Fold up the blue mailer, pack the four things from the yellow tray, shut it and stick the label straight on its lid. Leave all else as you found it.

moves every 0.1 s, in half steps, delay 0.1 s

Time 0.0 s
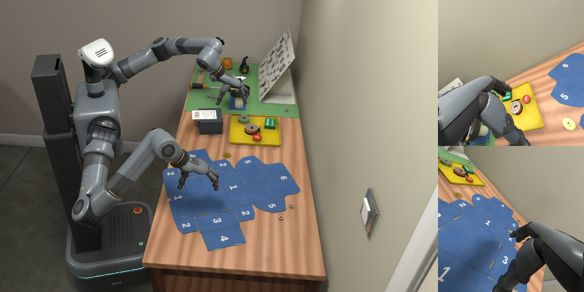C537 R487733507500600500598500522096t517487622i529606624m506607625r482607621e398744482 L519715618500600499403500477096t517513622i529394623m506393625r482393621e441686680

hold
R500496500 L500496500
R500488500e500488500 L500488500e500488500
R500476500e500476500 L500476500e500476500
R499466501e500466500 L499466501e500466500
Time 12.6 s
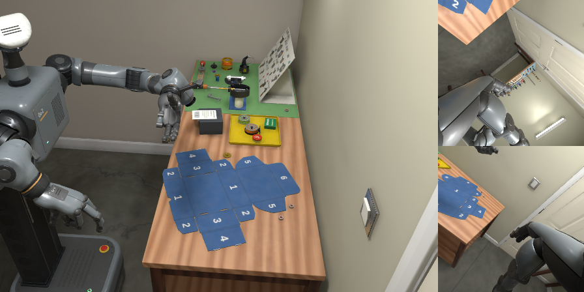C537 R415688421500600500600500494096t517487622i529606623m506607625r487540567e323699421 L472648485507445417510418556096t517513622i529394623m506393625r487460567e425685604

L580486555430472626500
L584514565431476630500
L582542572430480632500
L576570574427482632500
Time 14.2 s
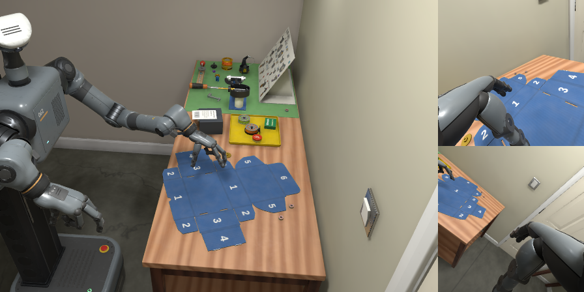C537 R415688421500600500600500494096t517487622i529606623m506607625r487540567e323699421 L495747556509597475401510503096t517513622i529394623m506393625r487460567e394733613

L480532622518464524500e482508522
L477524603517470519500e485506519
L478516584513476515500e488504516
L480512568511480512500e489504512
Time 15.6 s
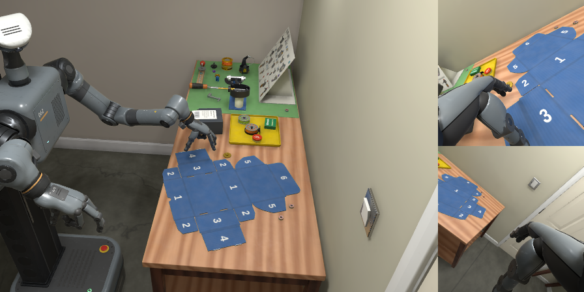C537 R416688420501600500600499494096t517487622i529606623m506607625r487540567e323699421 L486754587494599490405491471096t517513622i529394623m506393625r487460567e389735619

R524518476512504495500e520524504
R536526465517506493500e529534506 L500500500
R548540460522508491500e538542509
R562554458523508490500e547548514
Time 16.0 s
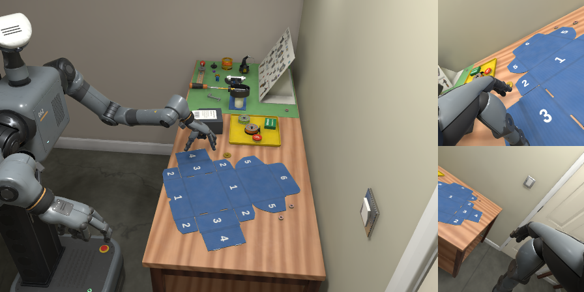C537 R424694414506599513599495489096t517487622i529606623m506607625r487540567e330706422 L486754587494599490405491471096t517513622i529394623m506393625r487460567e389736619

R576568465526506490500e558550518
R591584476529504493500e571552523
R607600494526504496500e582550529
R625610518523500499500e593546535
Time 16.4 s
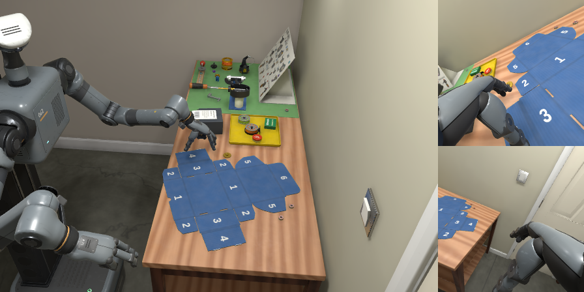C537 R443712409511594533599494484096t517487622i529606623m506607625r487540567e345717427 L486754587494599490405492471096t517513622i529394623m506393625r487460567e389735619

R635616547520496501500e602540543
R643616577517492504500e609530551
R645608607508488506500e613518558
R641598629501482507500e614506565
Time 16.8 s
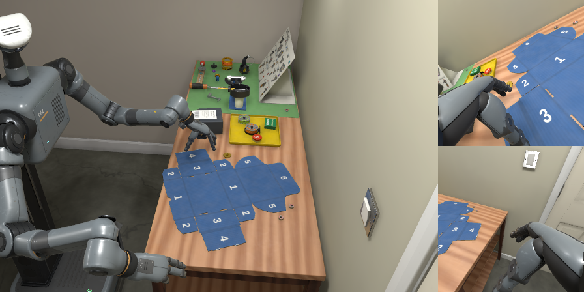C537 R470734421506589546599499489096t517487622i529606623m506607625r487540567e363722434 L486754587494599491405492471096t517513622i529394623m506393625r487460567e389736619

R630582644493478507500e609494569
R617566653487478506500
R601548651480476504500
R585532641474476501500
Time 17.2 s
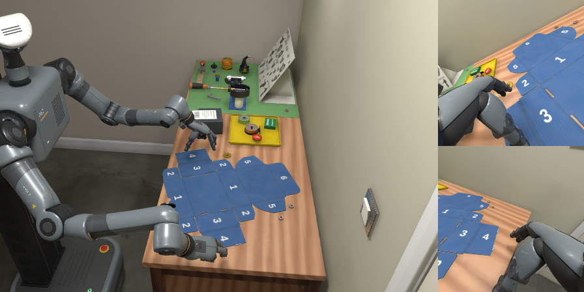C537 R499752456492592539600506508096t517487622i529606623m506607625r487540567e393719453 L486754588494599491405491471096t517513622i529394623m506393625r487460567e389735619

R572520626472476498500
R557510607472478495500
R546500588472482495500
R536494567475484496500
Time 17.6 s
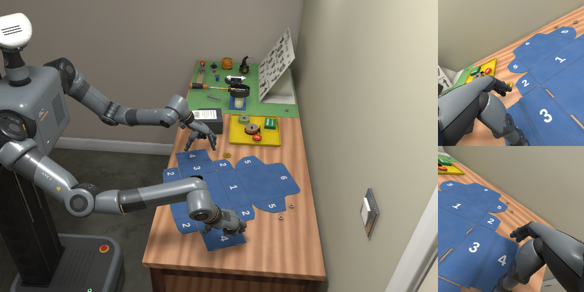C537 R511756477488597520597508522096t517487622i529606623m506607625r487540567e404713464 L486754588494599490405491471096t517513622i529394623m506393625r487460567e389735619

R528492550480488496500
R519492534486492496500
R512494519492494497500
hold
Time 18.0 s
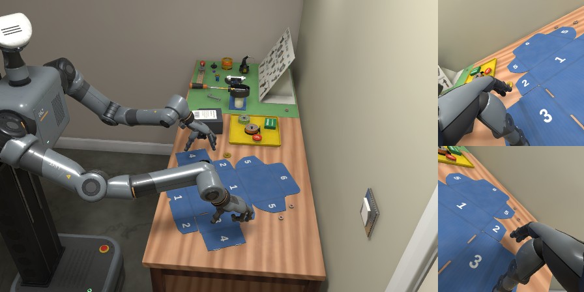C537 R517754487489599505595509529096t517487622i529606623m506607625r487540567e410706473 L486754588494599490405491471096t517513622i529394623m506393625r487460567e389735619

R500500500499500499500
hold
hold
R497514500 L499514501
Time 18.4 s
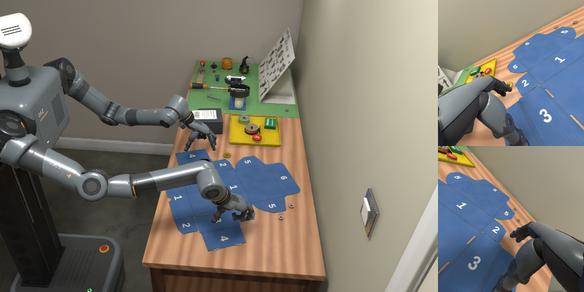C537 R517754487490599504595508529096t517487622i529606623m506607625r487540567e411706474 L486754587494599490405491471096t517513622i529394623m506393625r487460567e389735619

R496530498 L497530503501498501500
R496538498 L497538503
R497536500 L499536501
R497536500 L496536501
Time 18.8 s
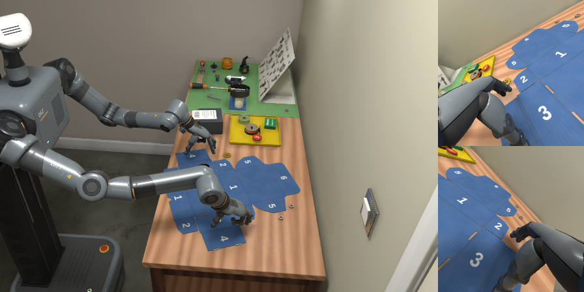C537 R517760487490599504595509529096t517487622i529606623m506607625r487540567e410708475 L486761588493599491405491470096t517513622i529394623m506393625r487460567e387737619

R496532498 L493532501
R488522495 L486520499
R473512494500502500500 L478508496500502500500
R448508493500508503500e448558450 L476506500500510500500
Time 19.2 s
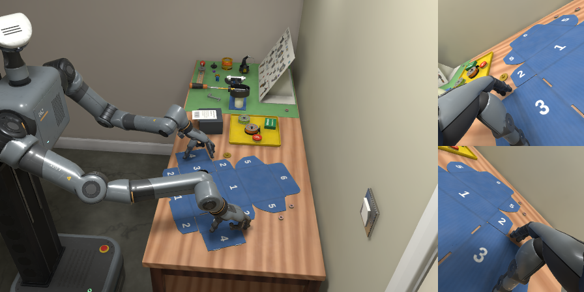C537 R515766486491599504595508529096t517487622i529606623m506609624r487540567e409710475 L484766588494599491405492471096t517513622i529394623m506390624r487460567e384738619

R424508492500516503500m500497501 L481504506501518501500m500503501
R410506494500520503500m500496501 L484504509500520503500m500504501
R408506496501520504500m500495501 L485504510499520501500m500505501
R411506496501520504500m500494501 L482504510499518501500m500505501
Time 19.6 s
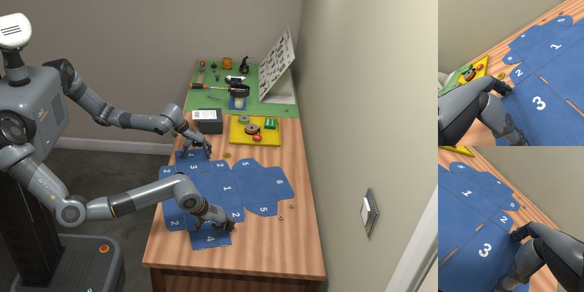C537 R499766485492600505598507518096t517487622i529606623m506610624r487540567e394725464 L480766589494600492402492483096t517513622i529394623m506390624r487460567e380739623

R412506497501520504500 L478504509500516503500m500505501
R415506498501516504500m500494502 L476504506500516503500m500505501
R419506499500512506500 L473504505500514503500
R422506499500512506500 L470504505500512503500m500505502
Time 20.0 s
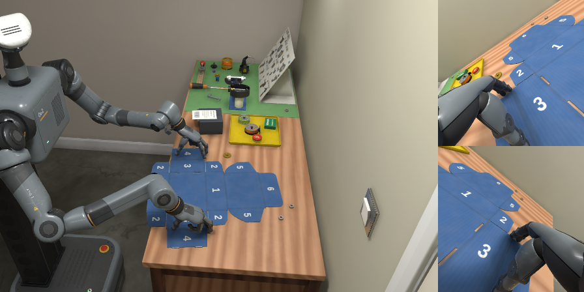C537 R481766485493600507600506505096t517487622i529606623m506608624r487540567e377735459 L475766591493600493400493495096t517513622i529394623m506392624r487460567e376739627

R422506502500512506500 L469504504500512503500
R421506501501512504500m500494501 L469504504500512503500
R426506501501512504500 L470504502498510504500
R455506500 L480504502498506504500
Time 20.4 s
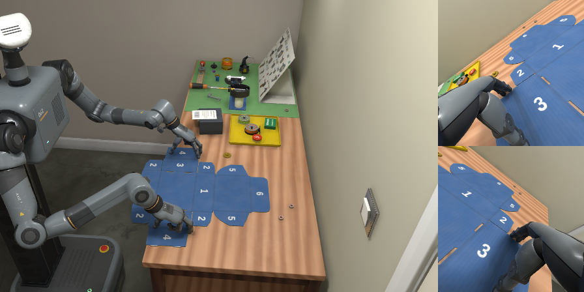C537 R464766485494600507600506496096t517487622i529606623m506607625r487540567e362740457 L469766591493600494400493504096t517513622i529394623m506393625r487460567e370740630

R484506500
R497506500
Lm500503500
R500502500501502504500m500497501 L500504500t500497501i500502501m500504500
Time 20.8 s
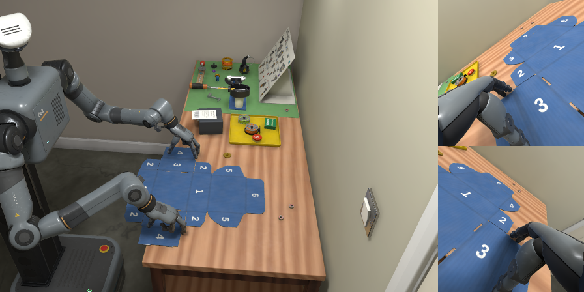C537 R461766485494600507600507494096t517487622i529606623m506606625r487540567e357741457 L467766591492599494400492506096t517513622i529394623m506394625r487460567e369740631

R507486499 L506488500t500492501i499508501m500508499
R517468498503500503500m500498501 L512472495t500488502i499511501m500512500
R533468495513500497500m500502500 L503472468500508500500t500490501i499512500m500511500
R543480491525504492500m500504499 L487484437500514497500t500489500i499511500m500511500
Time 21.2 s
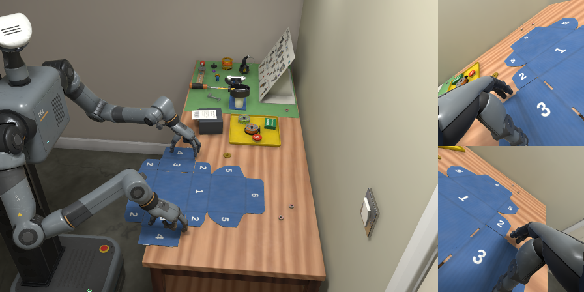C537 R463761485493599510599508494096t517487622i529606623m506603626r487540567e360741457 L469762590491599494401492507083t517503624i528404625m506404625r487460567e371739631

R549488489533504489500 L475494418500518494500t500492501i500503501m500503500r500500499
R552494486535504488500 L472498408499520493500t500501500i500502500m500501500r500500499
R552496486535504488500 L473500406499520496500t500498500i500502500m500502500r500499500
R553496488535504485500 L472502408499520496500t500491500i500504500m500506500r500500499
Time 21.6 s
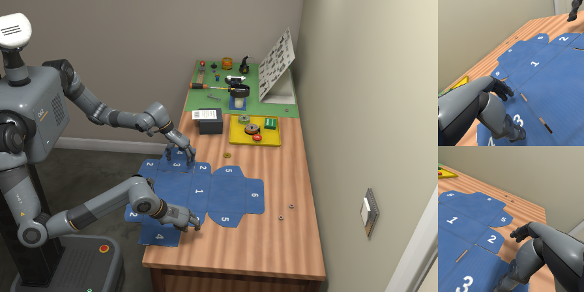C537 R476759483502593537600501492096t517487622i529606623m506607625r487540567e365741459 L463761569494600495403496522070t517497624i527411625m506410625r487460566e373741626

R552498486535504485500 L471502410499522493500t501476498i499509500m500512498r500500497
R552498486535506488500 L470500406499522493500t500501500i500501500m500501500r500500501
R552498486535506488500 L470500406499520496500t500507499m500497500
R552500486533504486500 L471502410499520496500r500500502e519502473
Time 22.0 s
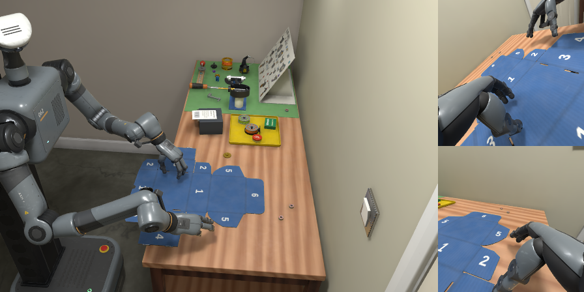C537 R487758481511581557599495489096t517487622i529606623m506607625r487540567e369740461 L458761551498600495407500536053t517486624i527416625m506417624r487460566e374742621

R552500486533504486500 L476504422499518496500
R550500488536506487500 L481508437499514496500
R550500488536506487500 L488516462499508499500
R548500487532504488500 L495522488
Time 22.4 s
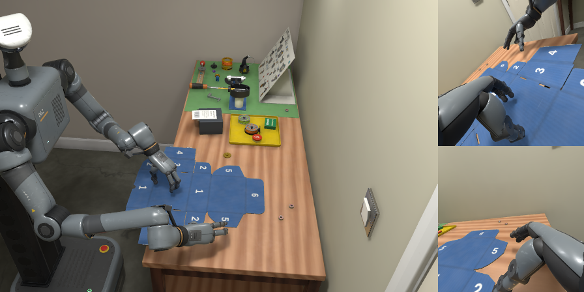C537 R498758479520561576598489483096t517487622i529606623m506607625r487540567e376738463 L453763536500600495412502547064t517494623i527413625m506413624r487460567e377743615

R529500493517502493500 L500524500
R510500499506502498500 L500524503
L499516501
L497510503500500500500
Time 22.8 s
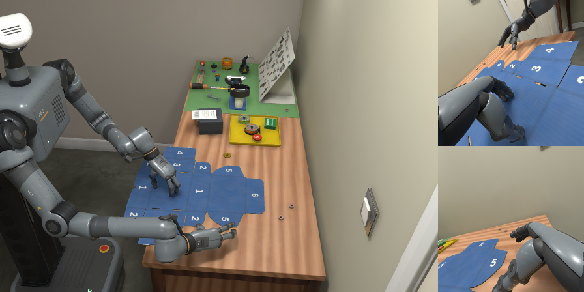C537 R504757478524551583597486480096t517487622i529606623m506607625r487540567e382735465 L453767535500600495412502547064t517494623i527413625m506413624r487460567e376743615

Lt500500501
Lm500500501
hold
hold
R504510504 L497510503500500484500
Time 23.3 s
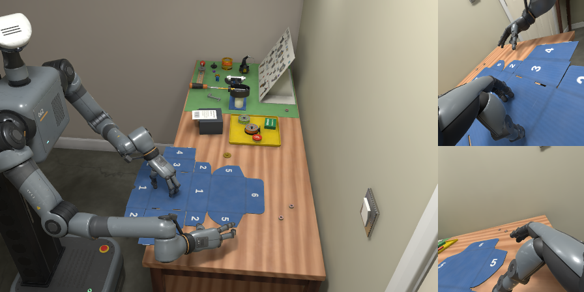C537 R504757478524551583597486480096t517487622i529606623m506607625r487540567e382735465 L453767535500600495412503547064t517493624i527413625m506413624r487460567e376743615

R506518510 L493510504498500467500
R508520512 L490510504497500463500
R508520512 L490510504498500464500t499499500m500498500
R508522515 L494510502498500467500
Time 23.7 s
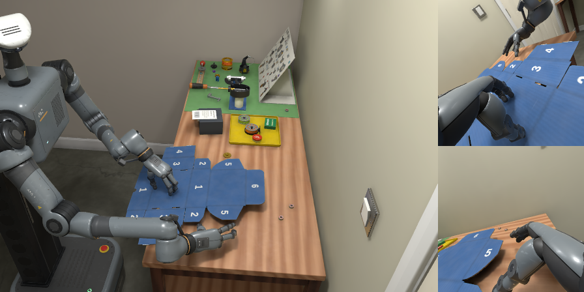C537 R504760480524551583597486480096t517487622i529606623m506607625r487540567e383735466 L452766535518598493414519547064t517494624i527413625m506413625r487460567e369745618

R507520520 L494510502498500467500
R510512542 L494510502499500469500
R510506566 L496512504499500472500
R511504579 L500510503498500483500
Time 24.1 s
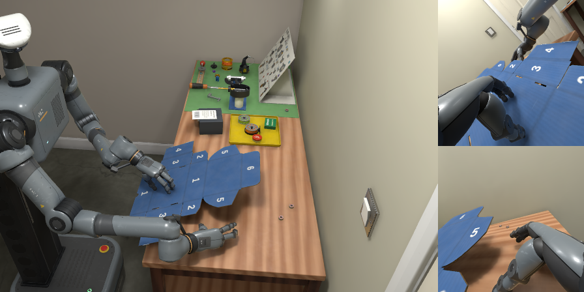C537 R506764485524551583597486480096t517487622i529606623m506607625r487540567e384735469 L451765535541591492421540547065t517494624i527413625m506413624r487460567e359747620

R509504580e498506525
R511504581e499502511
R511504576e501500501
R506502546e501500499 L505510503
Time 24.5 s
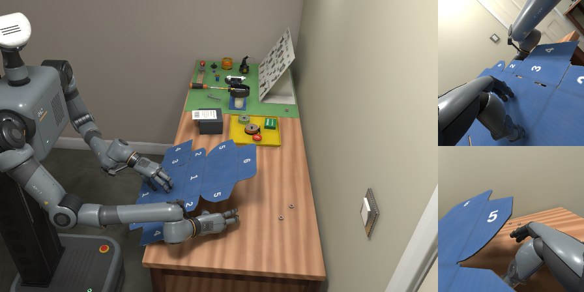C537 R508764504524551582597486480096t517487622i529606623m506607625r487540567e384736474 L450765535548588492424546547067t515496624i527413625m506412624r487460567e355747620

R502504520 Lt502493500i500501500m500502500
Lt503484501i500505500m500506500r500500498
Lt503475500i499509500m500510499r500500497
R501504499 L508508501499500499500t503474499i499509499m500509498r500500497
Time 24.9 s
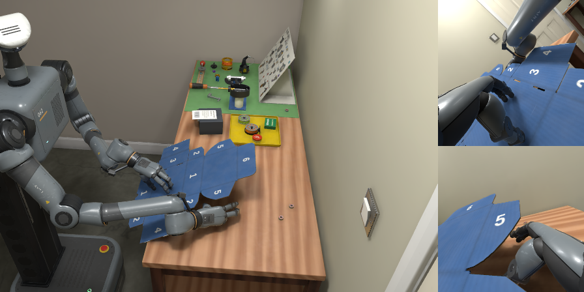C537 R508764509524551583597486480096t517487622i529606623m506607625r487540567e384736474 L450766535547588492424545547068t514499623i527415625m506414625r487460566e356747620

R503498500504498502500 L514508498499500511500t502498500i500495500m500495500r500500502
R503492500507496502500 L520510498501500528500t502505500
R504490499507496502500 L521508500501500537500t502509500i501491500
R503488500508494503500 L515512502502500538500t502507500m500493501e554490495
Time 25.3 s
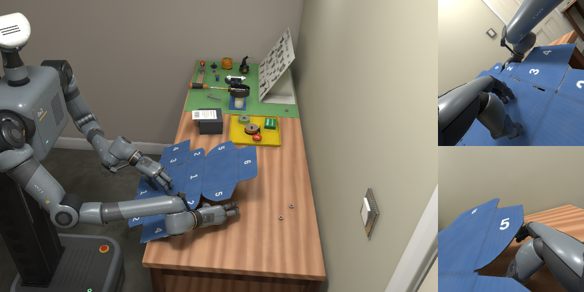C537 R508763509522548585598487482096t517487622i529606623m506607625r487540567e385735474 L451766535534594493418533547058t516490624i527414625m506417624r487460567e364746619

R493480501510494505500 L511514501503500537500t502507500e553490491
R483474502511494506500 L510516502503500537500t502507500m500493502
R469472501514492509500 L508518501502500533500t501504500m500493502
R456468502514490509500 L506522500501500526500t499499500m500492503
